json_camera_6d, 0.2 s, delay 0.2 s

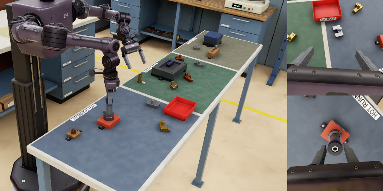R -171 18 1589, -8 86 50, -21 -50 84, 46. L -38 -182 1846, 38 92 4, -69 31 -65, 110. Base. Camera 964, 8 -86 -50
{"right": {"position": [-0.171, 0.018, 1.589], "rotation": [-0.975, 0.033, -0.222, -0.208, -0.504, 0.839], "gripper": 0.046}, "left": {"position": [-0.038, -0.182, 1.846], "rotation": [0.613, -0.219, -0.759, -0.693, 0.313, -0.650], "gripper": 0.110}, "base": [0.000, 0.000, 0.000]}

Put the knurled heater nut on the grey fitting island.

{"right": {"position": [-0.171, 0.018, 1.589], "rotation": [-0.974, 0.031, -0.222, -0.207, -0.503, 0.839], "gripper": 0.027}, "left": {"position": [-0.038, -0.182, 1.846], "rotation": [0.613, -0.219, -0.759, -0.693, 0.313, -0.650], "gripper": 0.110}, "base": [0.000, 0.000, 0.000]}
